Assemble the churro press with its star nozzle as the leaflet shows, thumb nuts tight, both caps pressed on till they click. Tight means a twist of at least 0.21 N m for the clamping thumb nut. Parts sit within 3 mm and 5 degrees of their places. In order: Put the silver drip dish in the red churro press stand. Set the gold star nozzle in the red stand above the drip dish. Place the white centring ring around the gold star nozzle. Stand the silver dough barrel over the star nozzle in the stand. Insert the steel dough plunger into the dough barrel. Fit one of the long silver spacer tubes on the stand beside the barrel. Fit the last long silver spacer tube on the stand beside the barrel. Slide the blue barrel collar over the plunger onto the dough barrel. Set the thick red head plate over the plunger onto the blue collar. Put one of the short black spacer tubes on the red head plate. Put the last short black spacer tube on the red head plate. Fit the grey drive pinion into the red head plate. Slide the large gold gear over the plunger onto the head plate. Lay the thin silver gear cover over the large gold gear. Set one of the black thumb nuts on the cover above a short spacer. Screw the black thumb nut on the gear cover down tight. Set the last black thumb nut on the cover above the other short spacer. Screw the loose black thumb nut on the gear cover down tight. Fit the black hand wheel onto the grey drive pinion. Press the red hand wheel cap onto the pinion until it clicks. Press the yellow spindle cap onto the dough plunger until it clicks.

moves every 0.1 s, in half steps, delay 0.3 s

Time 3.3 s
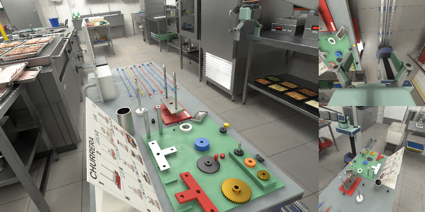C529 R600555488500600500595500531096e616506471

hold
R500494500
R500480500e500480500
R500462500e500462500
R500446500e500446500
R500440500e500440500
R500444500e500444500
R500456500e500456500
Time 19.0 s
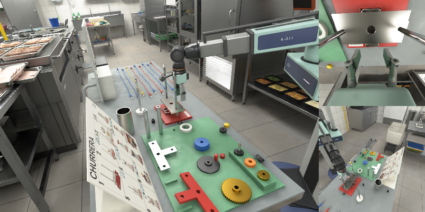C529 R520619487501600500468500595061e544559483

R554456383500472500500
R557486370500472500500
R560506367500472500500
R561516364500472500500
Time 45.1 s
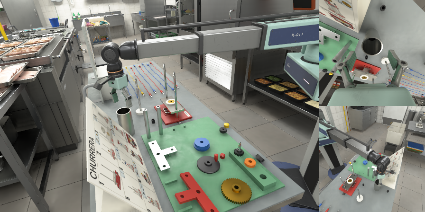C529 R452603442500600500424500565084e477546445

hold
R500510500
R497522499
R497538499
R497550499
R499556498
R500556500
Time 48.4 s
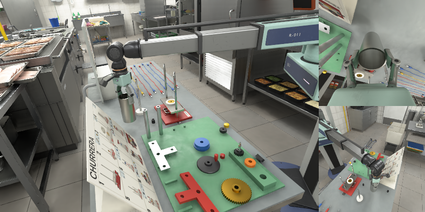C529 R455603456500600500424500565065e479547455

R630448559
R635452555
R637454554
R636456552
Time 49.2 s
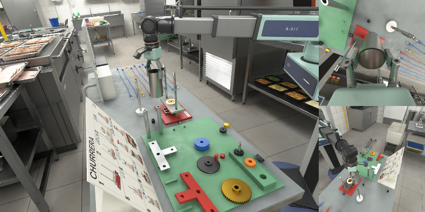C529 R492584477500600500425500566065e515530474

R529568511
R511558504
R503534501
R500516500
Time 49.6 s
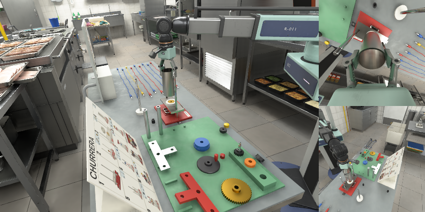C529 R506589482500600500425500566065e531533479

hold
hold
hold
hold
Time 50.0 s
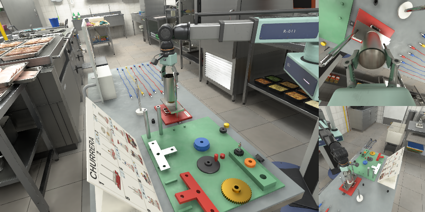C529 R507595483500600500425500566065e532539479

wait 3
R500502500
R502504499
R502508499
R500510500
R500512500
R500514500
R500514500
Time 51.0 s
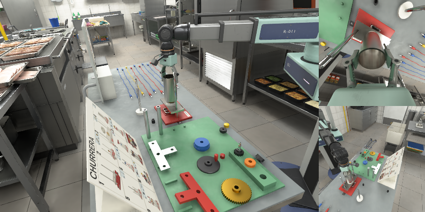C529 R507596482500600500425500566065e532540479

R500514500
R500514500
R500514500
R500512500
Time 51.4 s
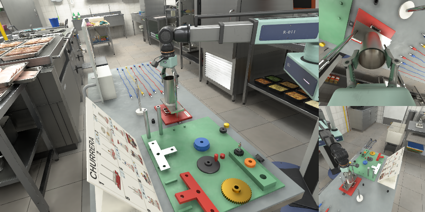C529 R507598482500600500425500566065e532542479

R500512500
R500510500
R500510500
hold
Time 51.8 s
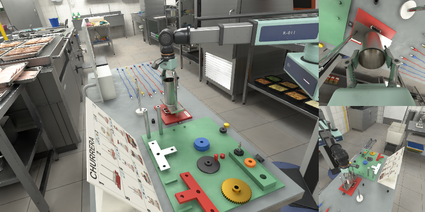C529 R507601482500600500425500566065e532544479

hold
hold
R500504500498500501511
hold
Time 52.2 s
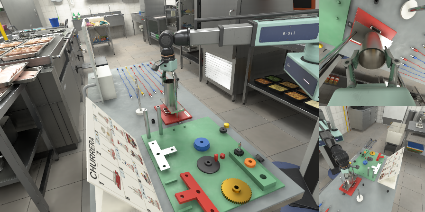C529 R507602482500600500425500566065e532546479

hold
hold
hold
hold
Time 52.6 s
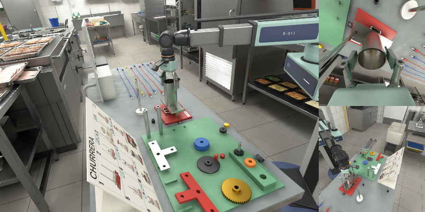C529 R507603482500600500425500566076e532546480

R500488500
R500472500
R496446502
R488424503500502500460
R461414506501506497460
R430420509501512497460
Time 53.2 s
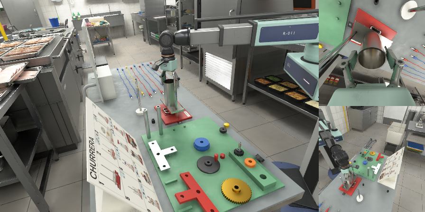C529 R507601482500600499425500566076e532545480

R397440514501518497466
R376460517500522500500
R366474519500522500500
R362482519500522500500
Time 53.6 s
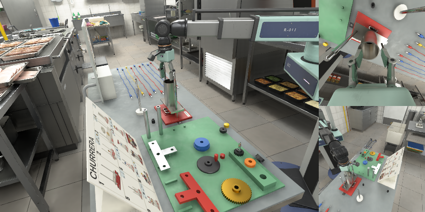C529 R503589483500600500427500568038e527534480

R368484518500522500500
R381486517500520500500
R408488514500516500500
R436492508501510502500
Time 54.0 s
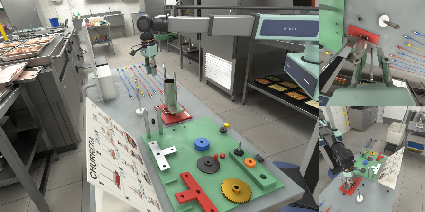C529 R482584486501600500435501576029e507529483

R465496504501506502500
R484498503
hold
hold
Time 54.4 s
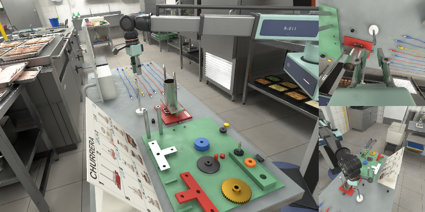C529 R466582489501600500443501582029e490527486

hold
hold
hold
R500508500
R500518500
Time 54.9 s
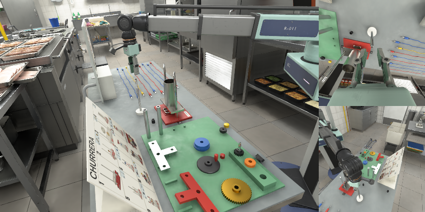C529 R464581489500600500444500583029e488527486

R497532499
R497544499
R497552499
R500552500
R500552500
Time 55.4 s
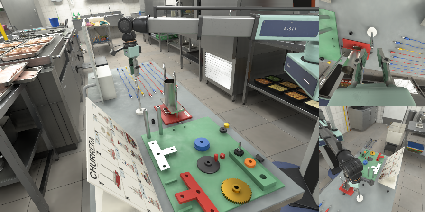C529 R464584489500600500444500583029e488529486

R500550500
R500544500
R500534500
hold
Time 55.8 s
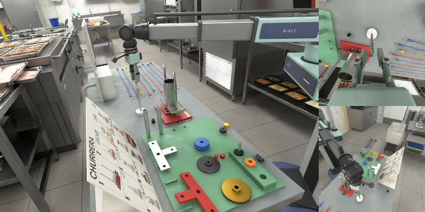C529 R463593489500600500444500583029e488536486

R500512500
R500504500
R500500500500500500471
hold
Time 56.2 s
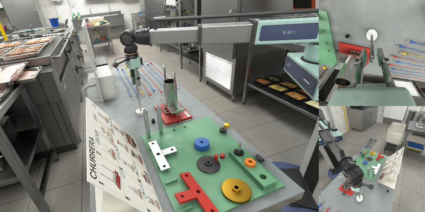C529 R463598489500600500444500583029e488541486

hold
R500500500
hold
hold
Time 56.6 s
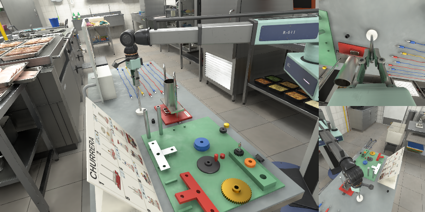C529 R463598489500600500444500583011e488542486

R500488500
R500472500
R500442500
R500412500
R500384500
R500366500
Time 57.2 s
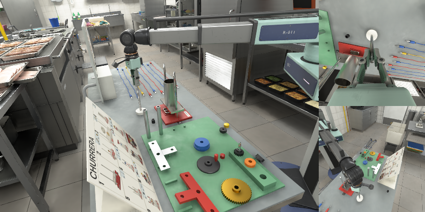C529 R463597489500600500444500583011e488541486

R500358500
R503356501
R516360497
R537368495
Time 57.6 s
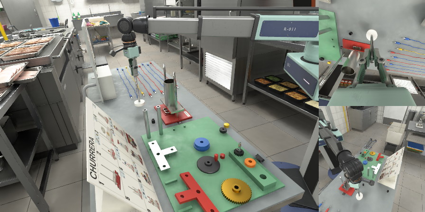C529 R463581489500600500444500583011e488527486

R570390489
R598414485500502500500
R621440482
R634456481
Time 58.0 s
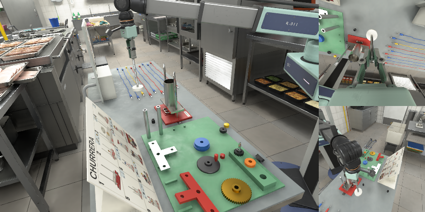C529 R465559489500600500444500583011e489507486

R638466481
R638472481
R624484483
R603496486
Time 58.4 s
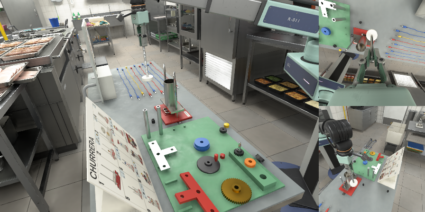C529 R482547486500600500444500583011e506497483

R568512490
R535520496
R514520498
hold
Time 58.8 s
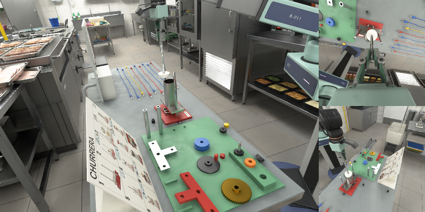C529 R503544483500600500444500583011e526495480

hold
hold
hold
hold
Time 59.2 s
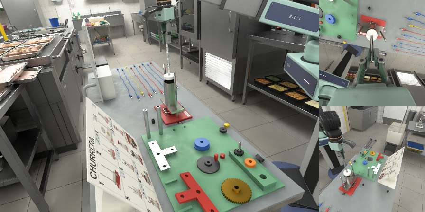C529 R507547483500600500444500583011e530498480

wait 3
R500500500
R498504501
R498508501
R498512501
R500514500
R500514500
R500514500
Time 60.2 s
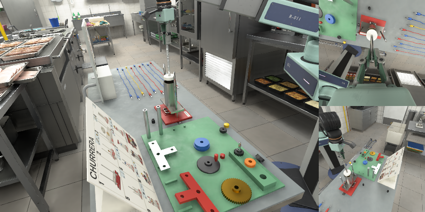C529 R507548483500600500444500583011e530499480

R500514500
R502514499
R502514499
R502512499
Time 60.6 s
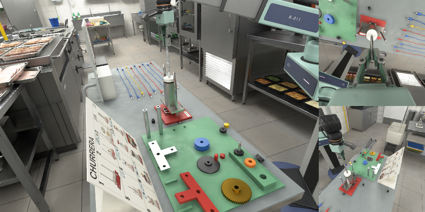C529 R507550483500600500444500583011e530501480

R500512500
R500512500
R500510500
R500508500
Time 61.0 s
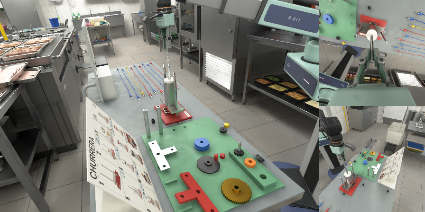C529 R507553483500600500444500583011e531503480

hold
hold
hold
R500498500
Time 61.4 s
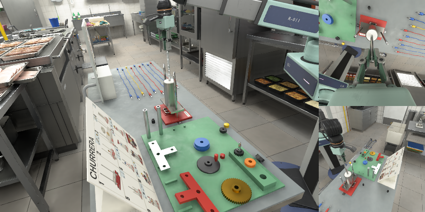C529 R507554483500600500444500583011e531504480

hold
R500500500
R500508500
R500522500
R500544500
R500562500
R500574500
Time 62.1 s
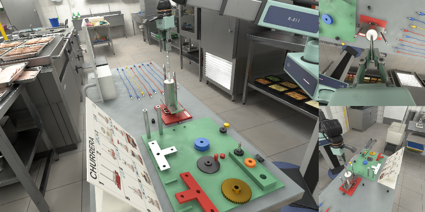C529 R507555483500600500444500583011e531505480

R500578500
R502574499
R502568499
R500554500
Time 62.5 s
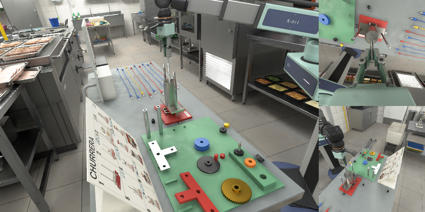C529 R507564483500600500444500583011e531512480

R500542500
R500528500
R500522500
R500514500
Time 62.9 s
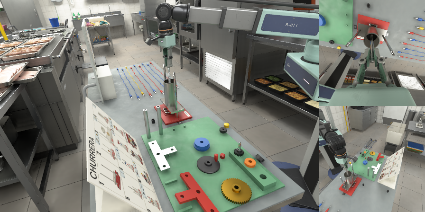C529 R507575483500600500444500583011e531522479

hold
hold
hold
R502500499501500502511
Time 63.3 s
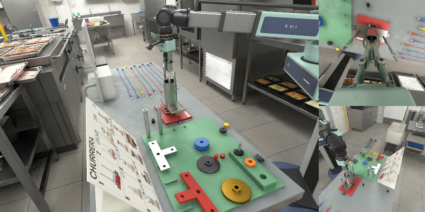C529 R507580483500600500444500583011e531526479

hold
hold
hold
R498500501
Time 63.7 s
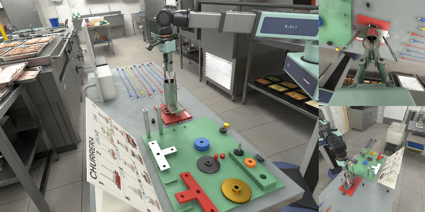C529 R507580483500600500444500583017e531526479

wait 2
R500488500
R500472500
R499446498
R499424494500500500514
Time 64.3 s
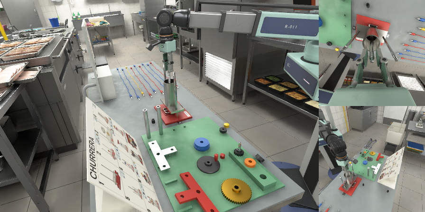C529 R507580483500600500444499583022e532526479

R496416480499502498500
R490424463499504498500
R481464436499510498500
R474506415500514500500
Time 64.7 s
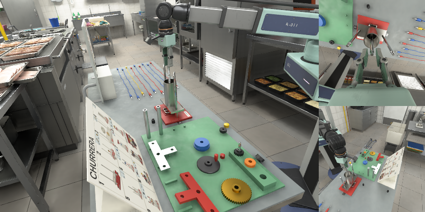C529 R507571482499600500444499583024e532521479

R469546400500516500500
R468570392500516500500
R470580391500516500500
R468584392498516501500
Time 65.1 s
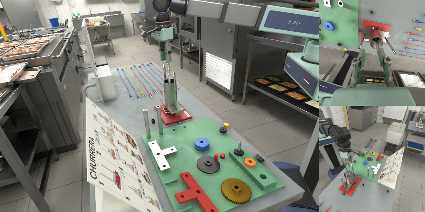C529 R504566472500600500449500586036e529513472

R468586392498518501500
R468586392498516501500
R470580397500516500500
R474572406500514500500
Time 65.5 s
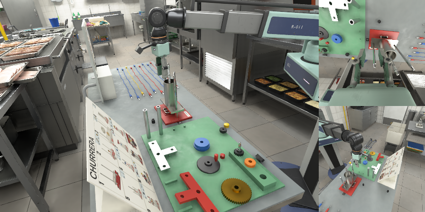C529 R499578455500600500457500590036e524523457

R480556428
R487540449498508501500
R492522473
R497510488
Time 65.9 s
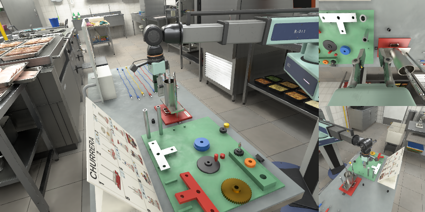C529 R494591439500600501465500594036e519535443

hold
hold
hold
hold
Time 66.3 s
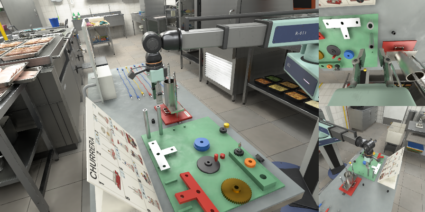C529 R492595434500600500467500595036e517539438

hold
R500508500
R499520498
R499536498
R497548497502498499500
R497554499
R499554498
R500546500500500500500
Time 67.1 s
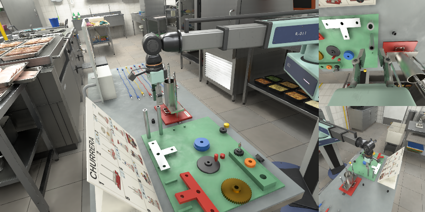C529 R492597434500600500467500594036e517541438

R500536500
R500522500
hold
hold
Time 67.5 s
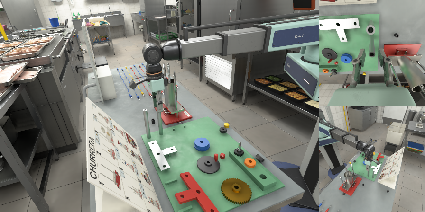C529 R492606434500600500466500594036e517548437

R500502500500500500464
hold
hold
hold
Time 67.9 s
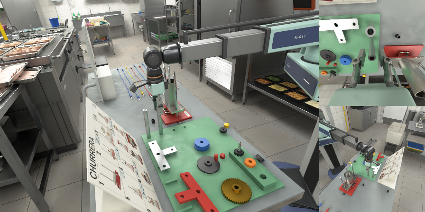C529 R492608434500600500467500594036e517551437

hold
hold
hold
hold
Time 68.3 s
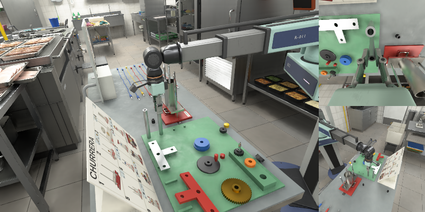C529 R492609434500600500467500594017e517551437

R500488500
R500476500
R500456500
R500438500
R500412500
R501388502
R505370507
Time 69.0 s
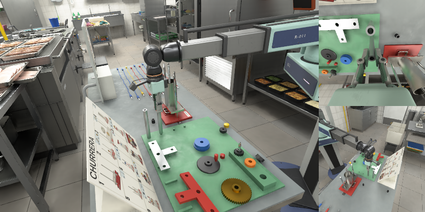C529 R492606434500600500467500594017e517548437

R511362515
R520362531
R529368546
R539376564
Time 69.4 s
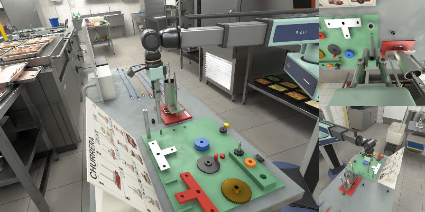C529 R492590434500600500467500594017e517535438

R548386575500502500500
R554392583
R556394589
R556396589
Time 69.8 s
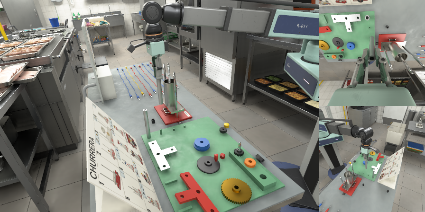C529 R496568440500600500467500594017e520516443

R555400587
R550416579500502500500
R542438567
R528472544
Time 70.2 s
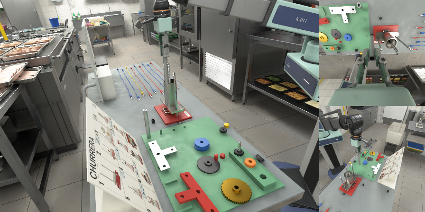C529 R505551454500600500468500595017e529501455

R515500524
R506514508
hold
hold
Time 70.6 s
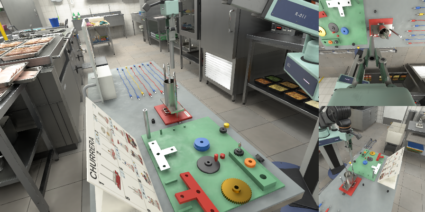C529 R512540465500600500468500595017e535492465

hold
hold
hold
hold
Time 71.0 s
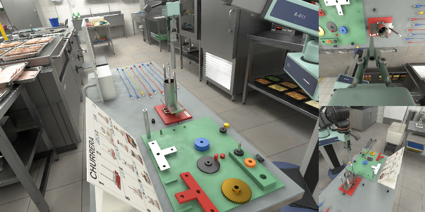C529 R513541466500600500468500595017e536493465

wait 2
R500502500
R500504500
R500508500
R500512500501500497500
R500514500
R500516500
R500516500
R500516500
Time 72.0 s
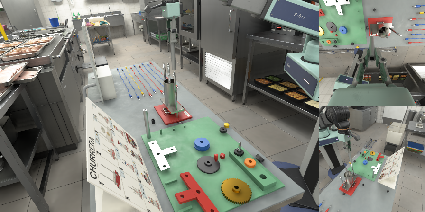C529 R513542466500600500468500595017e536494465

R500516500
R500516500
R500514500
R500514500
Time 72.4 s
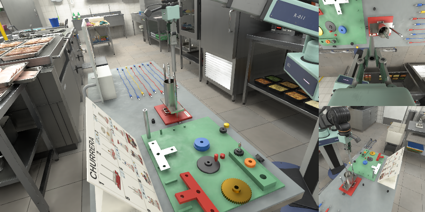C529 R513545466501600500468500595017e536497465

R500514500
R500516500
R500516500
R500516500
